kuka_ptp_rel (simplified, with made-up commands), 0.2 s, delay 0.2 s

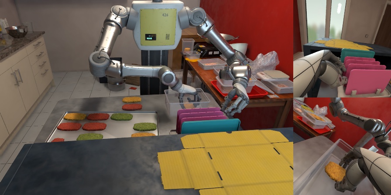R joints 59 26 -84 110 55 -38 6, 459 150 25, -1 15 -99, -4 99 15, 51, tips 13 14 134, 26 81 136, 7 81 136, -11 43 71. L joints 14 47 -24 112 35 -36 68, 665 254 117, 28 -68 -68, -96 -21 -19, 15, tips 16 -35 134, 26 -66 135, 6 -66 136, -11 -43 71. Torso joints 842. Base. Camera 1420 -132 614, -87 4 -48, 5 100 -1

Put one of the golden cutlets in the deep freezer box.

R: PTP_REL {A1 -0.63, A2 -0.82, A3 0.29, A4 -0.78, A5 -0.45, A6 1.09, A7 -0.52}
R: GRIP(34.6)
R: SET_thumb({thumb_x 0.7, thumb_y 11.4, thumb_z -1.0})
R: SET_index({index_x -1.0, index_y -5.9, index_z -1.0})
R: SET_middle({middle_x -1.0, middle_y -6.1, middle_z -0.9})
R: SET_ring({ring_x 0.0, ring_y -0.5, ring_z -2.4})
L: PTP_REL {A1 -0.01, A2 0.05, A3 0.00, A4 -0.06, A5 0.10, A6 0.09, A7 -0.05}
